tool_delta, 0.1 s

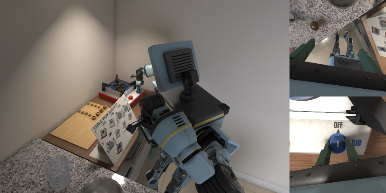R 22 854 1436, -1 100 1, 21 -1 98, 36. L 60 538 466, 0 100 0, -39 0 92, 110. Base. Camera 1825, 5 54 84, 99 -10 0

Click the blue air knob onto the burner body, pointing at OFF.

R500500513501499500464 L500503500500500500500 B500500500
